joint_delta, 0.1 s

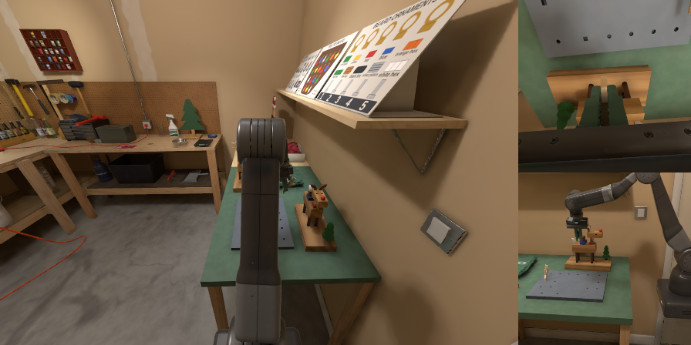R joints 3 37 66 -11 76 89, 619 -140 237, 0 -19 -98, 100 0 0, 8. Torso joints 483. Base. Camera -76 -2 693, 88 -2 -47, -2 -100 0

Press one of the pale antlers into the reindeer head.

R529450539488508475492 B500500500
